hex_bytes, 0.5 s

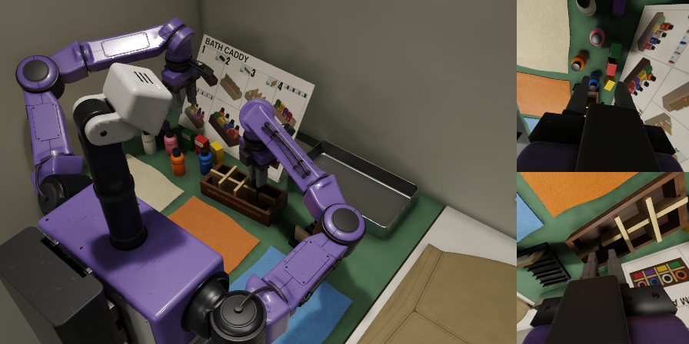R -3 948 936, 0 100 0, -60 0 80, 20. L -207 860 1140, 0 100 0, 64 0 77, 45. Base. Camera 1062, 0 70 71, 100 0 0

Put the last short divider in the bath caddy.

7CA5AF8098047FDC2AC9C80080080080080080085D800800800
